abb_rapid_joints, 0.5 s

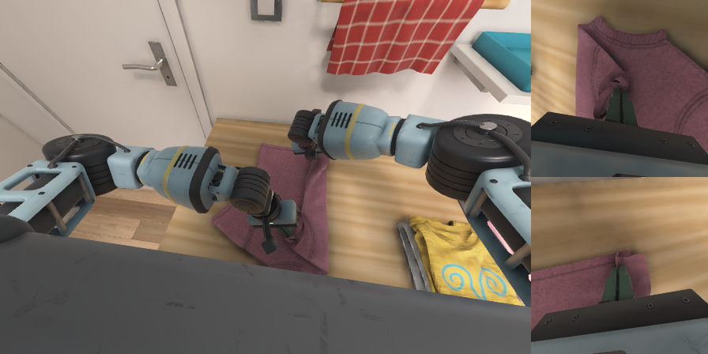R joints 108 6 -113 64 64 -73 -110, 644 -101 28, 40 -32 -86, -8 -95 32, 2. L joints 93 26 -96 118 64 -61 94, 354 -22 31, 0 -42 -91, 0 91 -42, 2. Torso joints 434. Base. Head 8 55. Camera 170 11 534, 57 8 -82, 14 -99 0
T_ROB_R: MoveAbsJ [108.4,6.0,-113.4,64.2,64.1,-73.2,-110.1], vmax, fine, tool0;
T_ROB_R: g_MoveTo 2.2;
T_ROB_L: MoveAbsJ [92.7,26.0,-96.0,117.7,64.5,-60.9,94.2], vmax, fine, tool0;
T_ROB_L: g_MoveTo 2.1;
Set_torso [434.4];
Set_base [0.0,0.0,0.0];
Set_head [8.0,55.0];

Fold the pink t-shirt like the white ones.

T_ROB_R: g_MoveTo 1.6;
T_ROB_L: MoveAbsJ [92.7,25.9,-96.0,117.7,64.5,-60.9,94.2], vmax, fine, tool0;
T_ROB_L: g_MoveTo 0.0;
Set_base [0.0,-0.5,0.0];
